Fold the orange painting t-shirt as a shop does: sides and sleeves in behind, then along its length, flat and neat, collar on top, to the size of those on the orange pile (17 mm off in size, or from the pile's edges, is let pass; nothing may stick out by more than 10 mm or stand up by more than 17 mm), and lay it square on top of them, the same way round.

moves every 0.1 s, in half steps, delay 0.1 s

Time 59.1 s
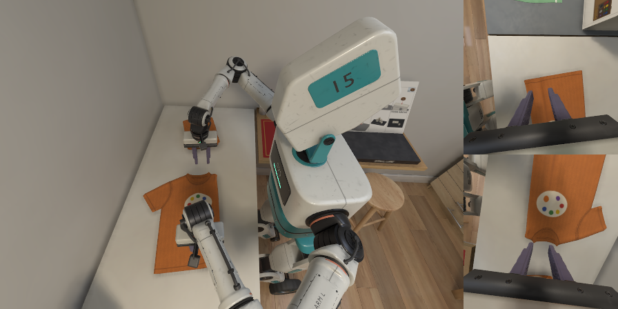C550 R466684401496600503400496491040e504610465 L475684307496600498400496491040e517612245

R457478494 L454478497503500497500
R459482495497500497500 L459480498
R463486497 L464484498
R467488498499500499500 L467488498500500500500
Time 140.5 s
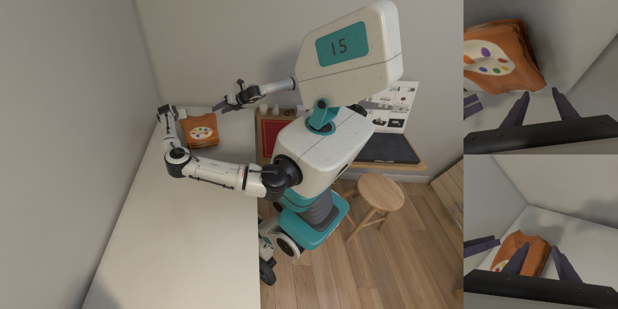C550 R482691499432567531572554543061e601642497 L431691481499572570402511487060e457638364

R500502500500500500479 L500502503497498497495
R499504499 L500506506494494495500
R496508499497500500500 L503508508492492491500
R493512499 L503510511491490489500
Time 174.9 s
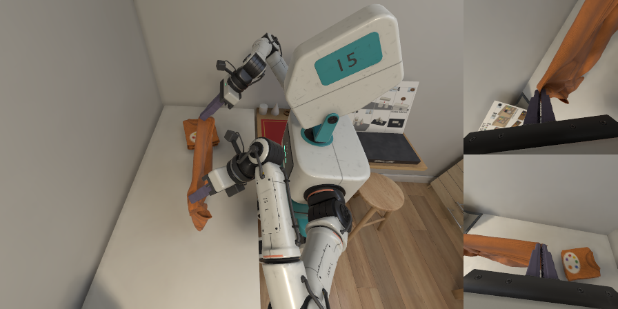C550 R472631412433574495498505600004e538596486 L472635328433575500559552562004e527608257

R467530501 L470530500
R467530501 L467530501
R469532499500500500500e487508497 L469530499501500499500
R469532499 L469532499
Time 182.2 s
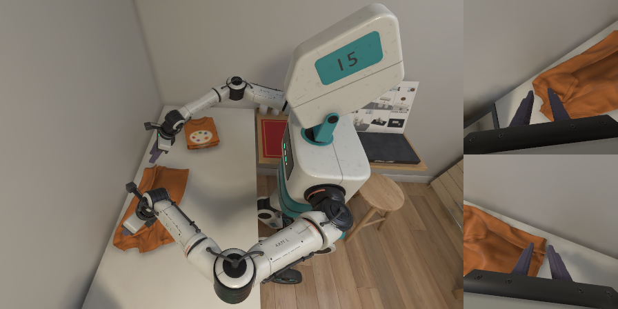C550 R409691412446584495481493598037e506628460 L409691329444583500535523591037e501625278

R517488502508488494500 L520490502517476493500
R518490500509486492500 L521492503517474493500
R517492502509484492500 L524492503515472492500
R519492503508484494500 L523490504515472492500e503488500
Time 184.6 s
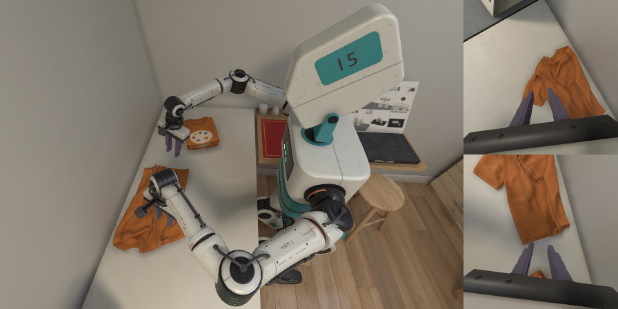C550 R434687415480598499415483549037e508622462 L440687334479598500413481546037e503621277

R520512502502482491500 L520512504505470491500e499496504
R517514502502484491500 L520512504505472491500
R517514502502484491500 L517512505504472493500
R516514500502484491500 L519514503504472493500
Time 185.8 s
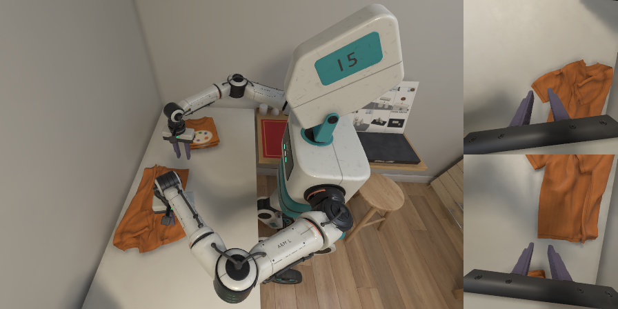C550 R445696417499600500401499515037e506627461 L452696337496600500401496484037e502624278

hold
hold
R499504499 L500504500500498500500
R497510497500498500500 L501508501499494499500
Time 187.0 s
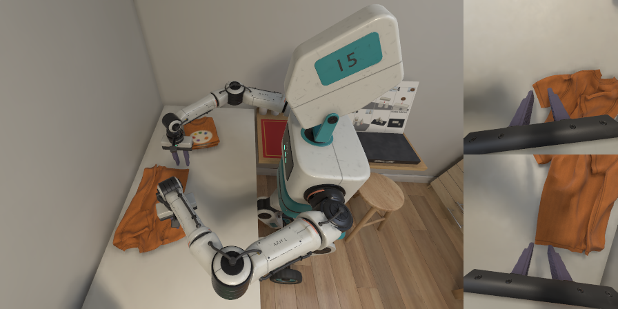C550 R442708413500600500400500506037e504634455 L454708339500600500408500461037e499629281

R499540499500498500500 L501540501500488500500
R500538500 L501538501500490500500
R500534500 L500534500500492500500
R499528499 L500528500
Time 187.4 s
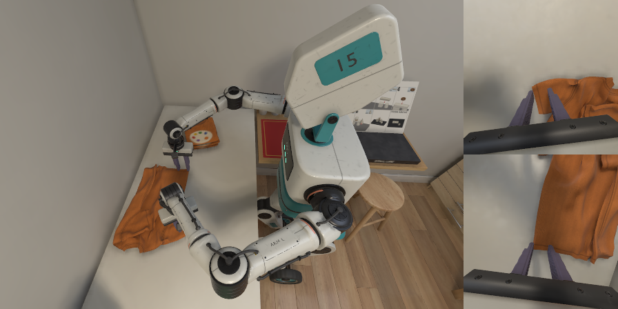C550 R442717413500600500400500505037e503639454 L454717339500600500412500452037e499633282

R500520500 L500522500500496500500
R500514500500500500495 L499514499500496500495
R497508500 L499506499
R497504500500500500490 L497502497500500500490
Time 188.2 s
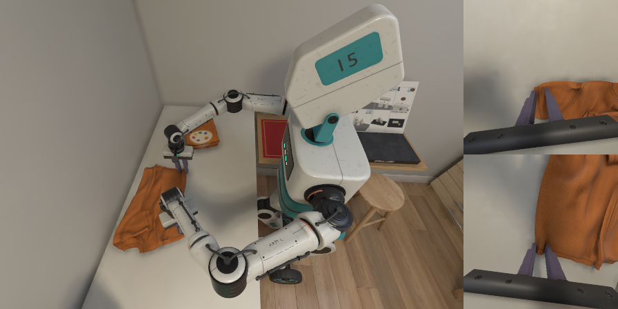C550 R440720413500600500400500505023e503640452 L453721338500600500414500450023e498635282

R496504502 L496504496
R494504500500500500495 L494502498500500500495
R494504500 L494502498
R494504500500500500496 L494504498500500500496
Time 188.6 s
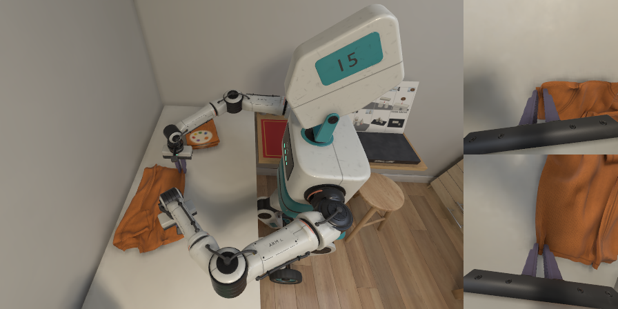C550 R439720413500600500400500505014e503641451 L452721338500600500413500450014e498635282

Le500496500
R496504499501500499497 L496502496500500500497
R494506500 L496504496
R494504500 L497504497
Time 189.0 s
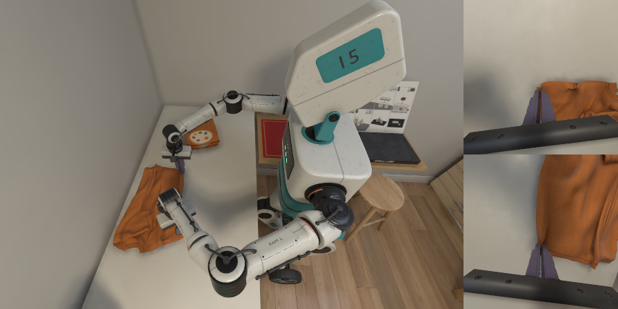C550 R438720413500600500400500505005e503640450 L451721337500600500413500450005e498635282

hold
hold
L499504499
R500504500499502499495 L497504497500500500495
hold
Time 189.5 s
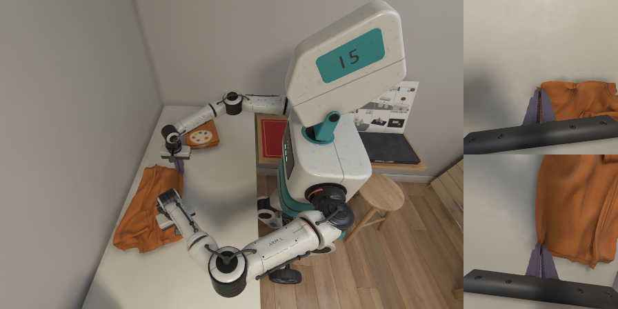C550 R438720413500600500400500505005e502640449 L450721337500600500413500450005e498635282

R497504500500500500500
hold
hold
hold
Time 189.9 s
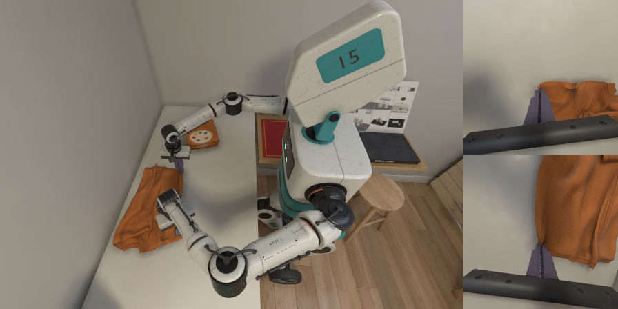C550 R438720413500600500400500505004e502640448 L450721337500600500413500450003e498635282

hold
L499504499
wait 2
R500500500499500501500 L499492499e503504497
R500494500500500503500 L497478497499502501500
R499486501500500503500 L497468497500504503500
R499482501499500504500 L496460499500506503500
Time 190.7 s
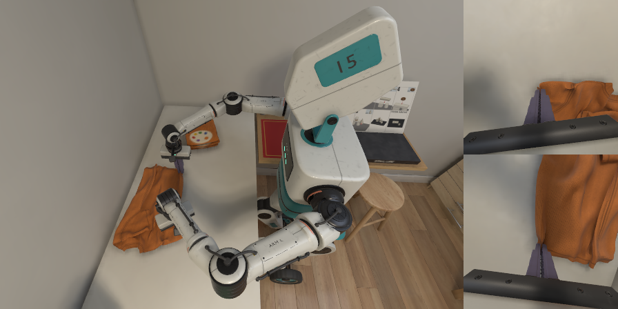C550 R438720413499600500400499505004e503641450 L450719337499600500413499451003e499635281

R500480500500498506500 L494458498499506504500
R499478499500498506500 L494456498499506504500
R499476501499500507500 L494452495500506506500
R499472501499500507500 L493450496500508506500
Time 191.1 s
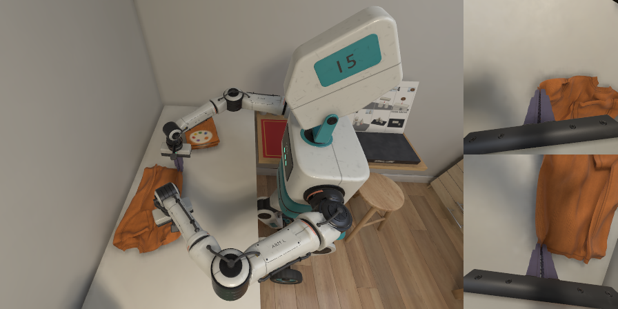C550 R437716413495600500400495504004e503638453 L449709336496600500411496455003e500631280

R499470501499498507500 L491444498499508507500e507468495
R496466502501498508500 L490442496499506507500
R496462502501498508500 L490440496499508510500
R496460502501498508500 L490438496498508511500
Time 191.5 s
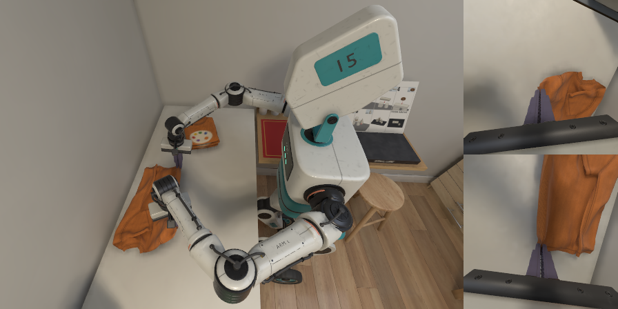C550 R437709413489599500401489503004e505634458 L447697335491600500409491460003e502625278

R496454502501498511500 L487434497499508513500
R496452502501498511500 L486432498499510513500
R493448502501498511500 L484432497498510514500
R493444502501498511500 L483430495498508517500e514468494
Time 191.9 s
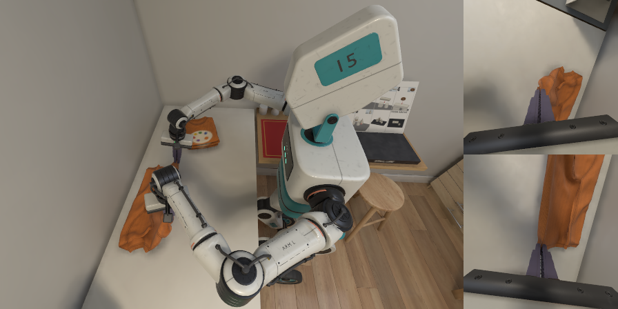C550 R436699414481598500402481502004e507628462 L444682335481598500407482466003e504620276

R493442502501498514500 L480430496497508519500
R492440501501498514500 L481428497497508519500
R490438502501500514500 L480428498497508519500
R489436503501500514500 L479426497497508519500
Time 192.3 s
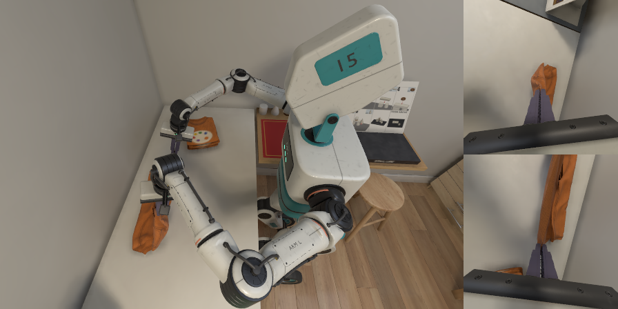C550 R434684414470595500405470500004e510620466 L439664334466594500409468474003e507612275

R489436501500500516500 L480426498497508519500e513472501
R489436501500500516500 L480426498497508519500e514470502
R487436502501500517500 L477426499496506520500
R485434502501500517500 L477428499496506520500
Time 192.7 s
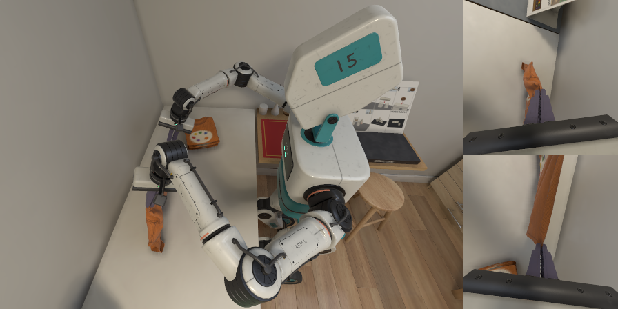C550 R431670415458591500409458500004e513615468 L435648333453589500413454480003e510606275

R483434501501500517500 L477430499497506519500
R482434500501500517500 L476430497497506519500
R480434501501500517500 L477432499495506517500
R480436501501500517500e513474501 L477434499495504517500
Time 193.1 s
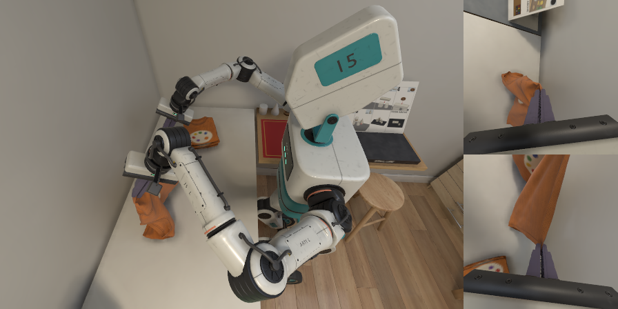C550 R428657415448586500414448500004e514611468 L430634333443582500419444485002e511604276

R480438501498500517500e511474499 L477436499497504519500
R480440501500500516500 L479440500497504519500
R483444501501500514500 L479442500498502517500e508480509
R483448501501500514500 L479444500498500514500
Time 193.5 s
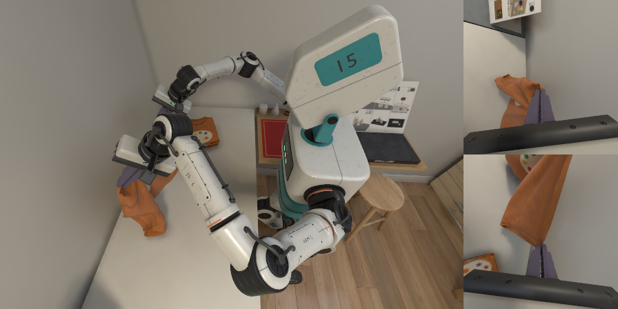C550 R424642415438579500421438500004e516606468 L425620333433574500426433489002e512600278

R480448501501500514500 L479448500499502513500
R482452500501500514500 L479452500499502513500
R483456498499500513500 L480454498499500513500
R483458501499500513500 L483458501499500513500
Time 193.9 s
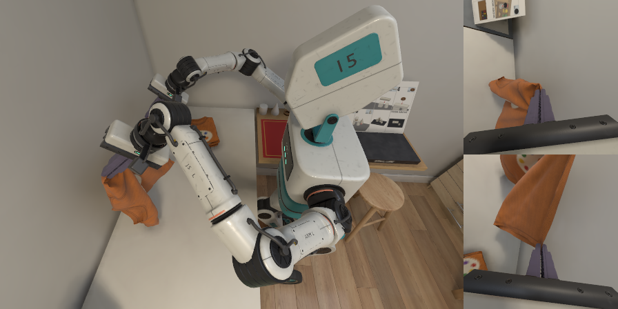C550 R419630415430571500429430500004e518602466 L420607332425566500434425491002e513596281

R483462501499500510500 L483462501499500510500
R484466500501500508500 L484466500499500510500
R486470501501500508500 L484470500499500510500
R489476501501500508500 L489476501499500507500
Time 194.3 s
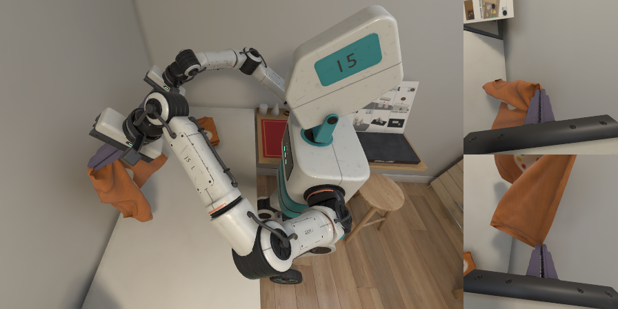C550 R416623415426567500433426500004e518601465 L417600333421561500439421491002e513595283

R494486500 L494486500
hold
L499498499501500501500
hold
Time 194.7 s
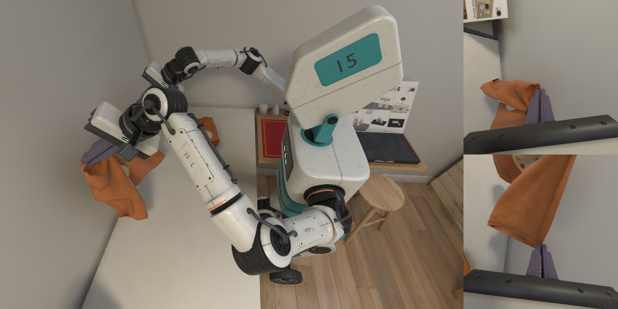C550 R415619415423564500436423500004e518600464 L415596333419559500441419492002e513594284

hold
hold
hold
hold
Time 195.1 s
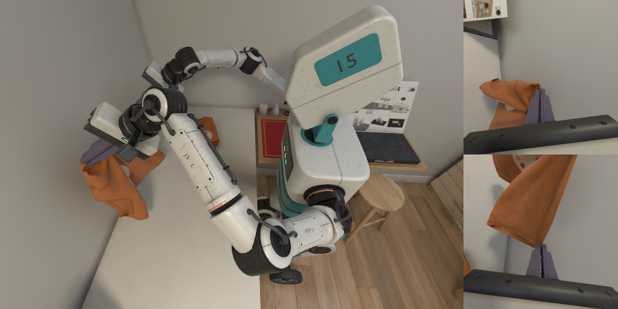C550 R415619415423564500436423500004e518600464 L415596333419559500442419491002e513594284

hold
hold
hold
hold
hold
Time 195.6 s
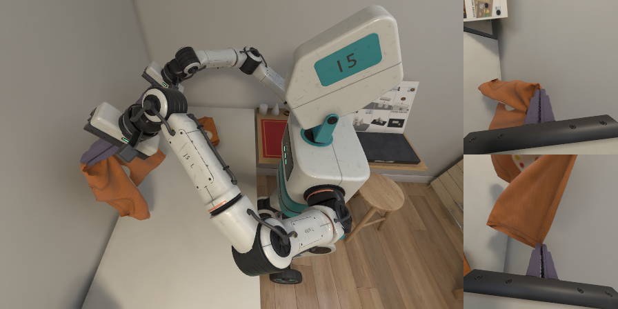C550 R415619415423564500436423500004e518600464 L415596333419559500442419491002e513594284

hold
hold
hold
hold
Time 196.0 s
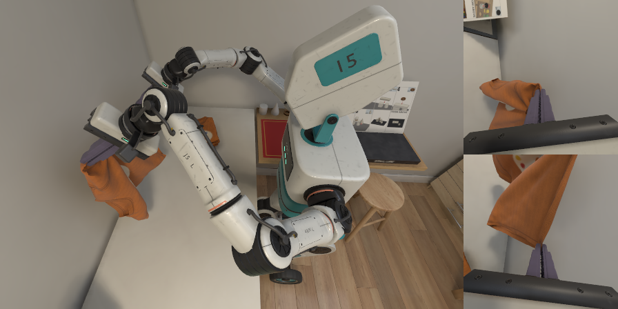C550 R415619415423564500436423500004e518600464 L415596333419559500442419491002e513594284

hold
R497498500
R489490501 L492498501499500501500
R482482500500500503500 L482496500497502503500e496494510
R477478501500500506500 L474496499496502502500
R475478502500500506500 L473496500497502503500
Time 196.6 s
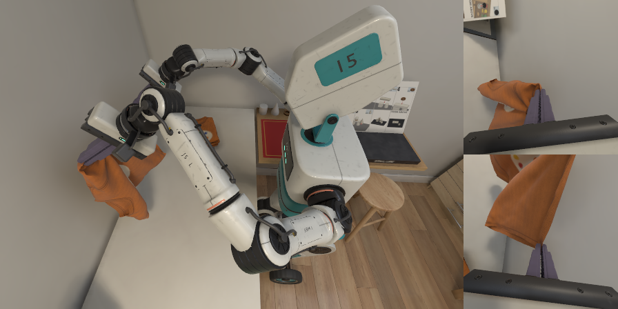C550 R412617415423563500437423500004e517600461 L412596332419558500442419493002e512594286

R472482502500500506500 L472498502499502504500
R469488499500500506500 L470500500499502504500
R466492499500502506500 L467502501499500504500
R465496501500500506500 L467508501499500504500
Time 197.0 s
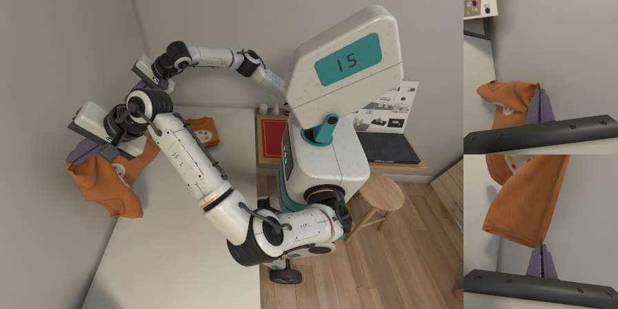C550 R406613415421561500439421500004e515600456 L406595333417556500444418495002e510595289

R475502502 L476518500499500504500
R489508501 L487524499
R508520499500500500500 L508530499500500497500
R524536500500500497500 L524534500501500493500
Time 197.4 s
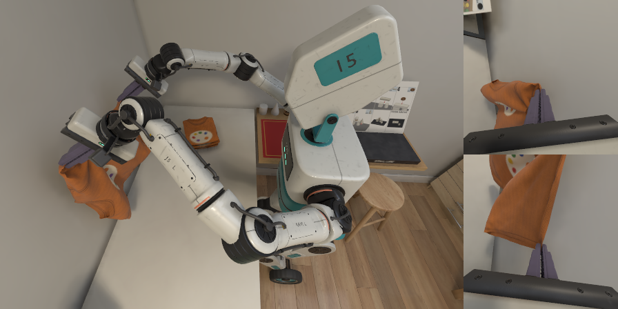C550 R401614415420559500441420500004e513601454 L401599333416555500445416495002e508597289

R531542501500500494500 L533534499501500493500e508502475
R534542501499500492500 L533536499499500492500e511500478
R533540499499500492500 L534536498499500489500
R533540499499500492500 L533536499499500489500
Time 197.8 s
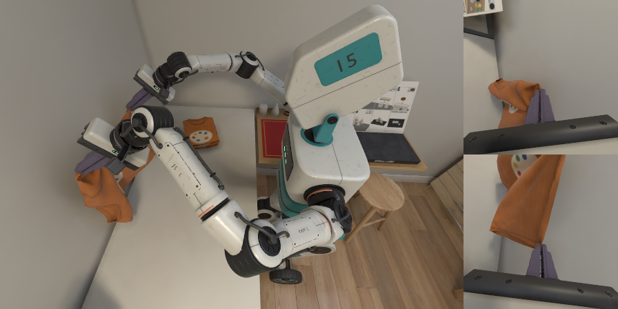C550 R408623415422563500437422500004e515603463 L408608333420560500440420495002e510598283

R534540501501500490500 L533536499499500489500
R534538501501500490500 L534538501501500487500
R535538499499500489500 L535538499501500487500
R538540499499500489500 L538538499501500487500
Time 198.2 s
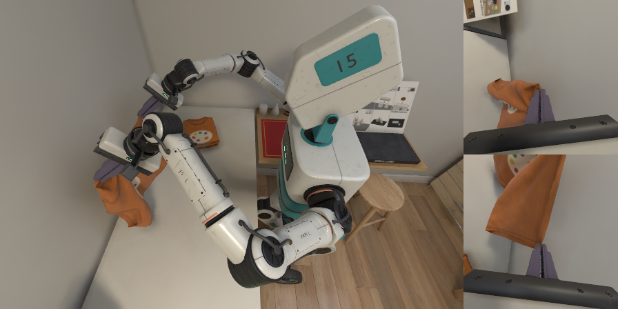C550 R415631415426567500433426500004e516604466 L415615333425566500434425495002e511600280

R538540499499500489500 L538538499501500487500
R540540500501500487500 L538538499499500486500
R540542500500500484500 L541540499499500486500
R540542500500500484500e505500510 L540540500499500486500
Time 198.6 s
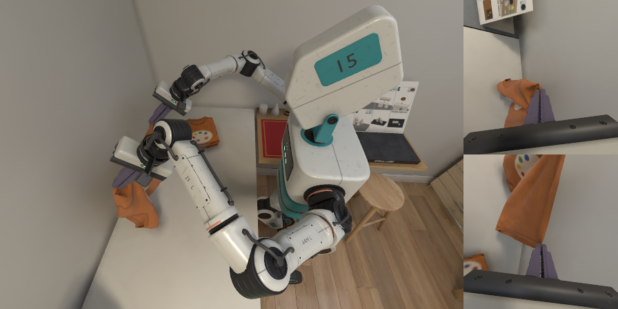C550 R423640415432573500427432500004e518606470 L423624332431573500428431495002e512602277

R541542499499500486500 L541540499499500483500
R543542500499500486500 L543542500499500483500e506502490
R543544500500500484500 L543542500500500484500
R544542499500500484500 L541540499500500484500
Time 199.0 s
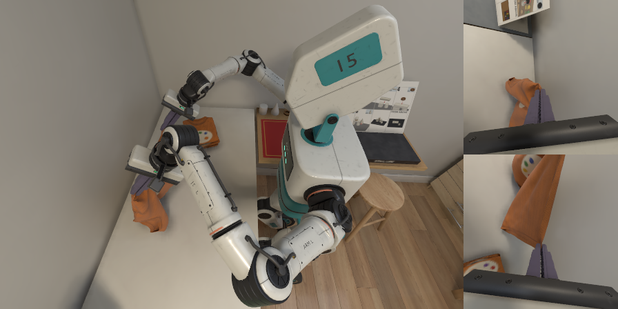C550 R432650415440580500420440500004e519607473 L433633333440580500420440495002e513603274

R541542499500500484500 L541540499500500484500
R543544500500500484500 L543542500499500483500
R543544500500500484500 L543542500499500483500
R543546500500500484500 L541542499500500484500
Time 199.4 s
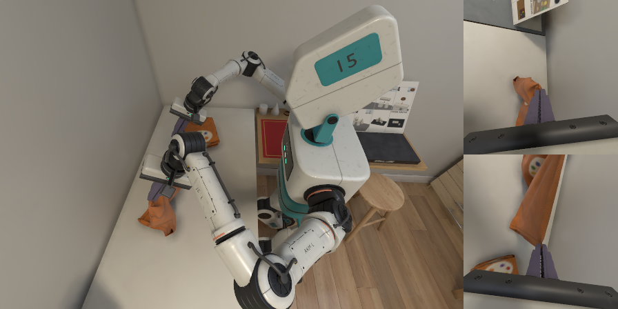C550 R442659415449586500414449500004e519609476 L442642333449586500414449495002e514605271

R541546499500500484500 L541542499500500484500
R541548499499500486500 L541544499500500484500e504508490
R540550500499500486500 L541544499500500484500e504504493
R540548500500500484500 L540544500500500484500
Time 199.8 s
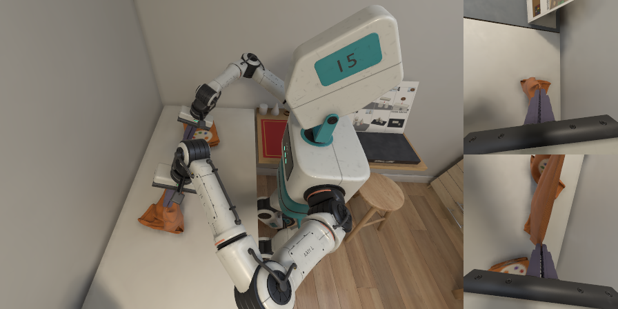C550 R451670415459591500409459500004e519612478 L451652332459591500409460495002e514608269

R538548499500500484500 L538546499499500483500
R538550499500500484500 L538546499499500483500
R540548500499500483500 L540544500500500484500
R540546500499500483500e499512504 L538540499499500486500
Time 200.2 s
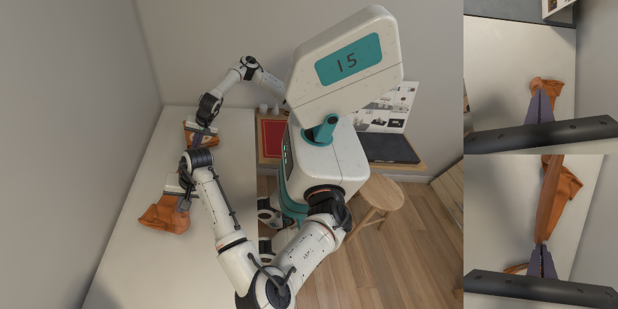C550 R460681415470595500405470500004e519616479 L460662333471596500405471495002e514611267

R538542499499500486500 L538540499499500486500
R538540499501500487500 L540538500500500484500
R540540500499500486500 L540536500500500484500
R540538500499500486500 L540534498500500484500
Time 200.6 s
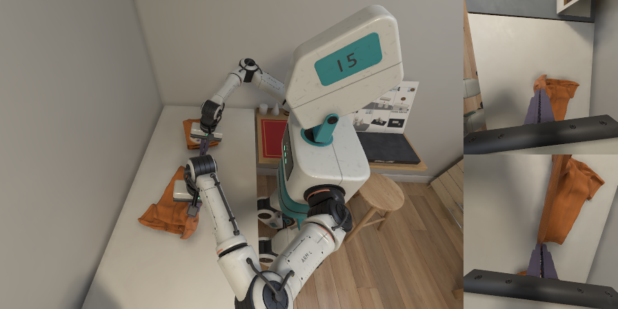C550 R469690415480598500402480500004e518619480 L469671333481598500402481495002e514614266

R541534499500500484500 L540530498499500486500
R541530499502500486500 L541528499499500486500
R543528500501500487500 L541524502501500487500e503504497
R543526500501500487500 L543522500501502487500e504502496
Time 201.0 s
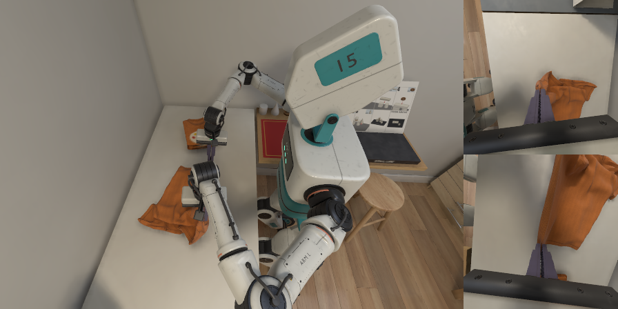C550 R479699415492600500400492500004e518624481 L479678332493600500400493494002e514617264

R543522500501500487500 L544518499501500487500
R544522499498500487500 L544518499499500486500
R545520500498500487500 L544518499499500486500
R545518500501500487500 L544516502501500487500
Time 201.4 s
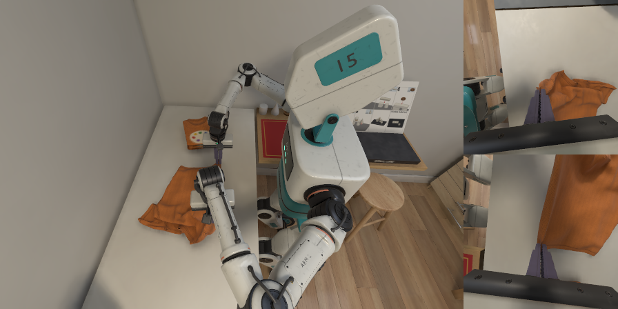C550 R487704415500600500400500500004e518626482 L487682332501600500400501495002e515618263

R543516500502500489500 L543512500501500487500
R541514499501500490500 L541510499501500487500
R540512500498500490500e506502508 L541510499499500489500
R540508500499500492500 L540508500499500489500
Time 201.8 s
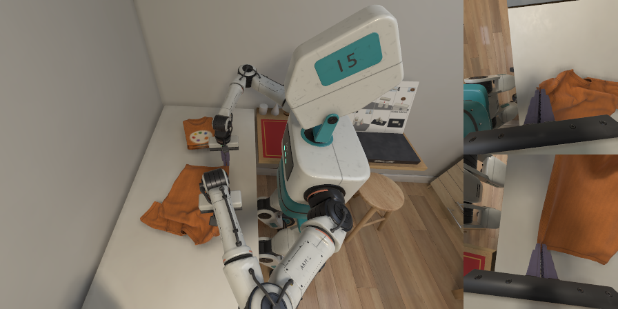C550 R498708415509600500400509500004e519628484 L498686332512599500401512495002e515620261

R535506499499500492500 L537506501499500489500
R535508499501500490500 L535504499499500489500e503498497
R534506501501500493500 L533504499501500490500e504496498
R533506499500500494500 L533504499501500490500
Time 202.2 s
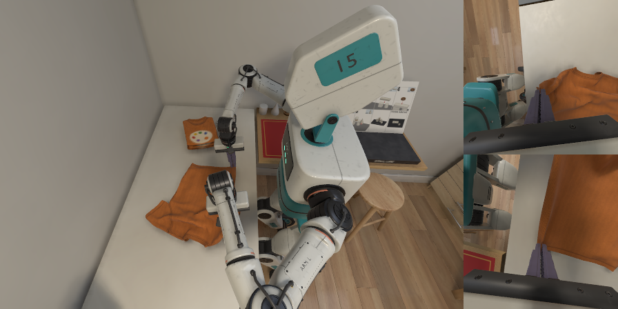C550 R505709415515599500401515500004e520628485 L505687332519598500402519495002e516621261

R530504500500500494500 L530504500501500490500
R528504501501500493500 L528504498498500490500
R527504500501500493500 L527502500499500492500
R524502500500500494500 L524500500499500492500
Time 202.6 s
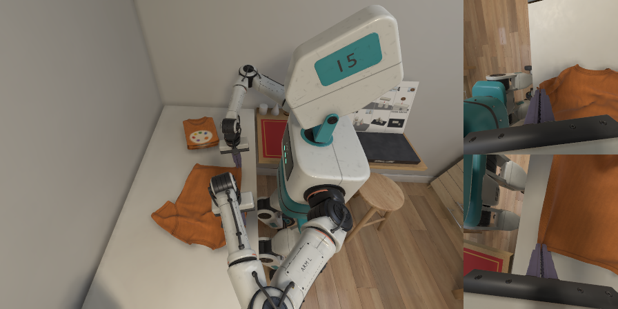C550 R512710415519598500402519500004e520629485 L512688332526597500403526495002e516621260

R516500500 L514500499
hold
hold
hold
